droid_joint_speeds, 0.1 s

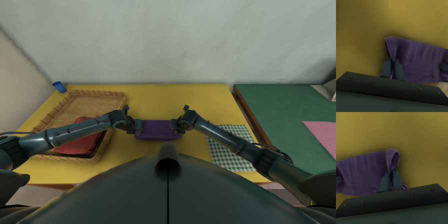R joints 32 23 -59 98 29 -74 56, 456 -45 21, 34 21 -91, 7 -98 -20, 9. L joints 45 47 -76 104 45 -56 59, 456 159 21, 34 -23 -91, -8 -97 22, 8. Torso joints 444. Base. Head 0 50. Camera 105 0 587, 64 0 -76, 0 -100 0

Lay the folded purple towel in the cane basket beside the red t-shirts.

[0.00, 0.00, 0.00, 0.00, 0.00, 0.00, 0.00, 0.95, -0.01, -0.01, 0.00, 0.01, -0.02, -0.01, 0.01, 0.94, 0.000, 0.000, 0.000, 0.00, 0.00, 0.00]
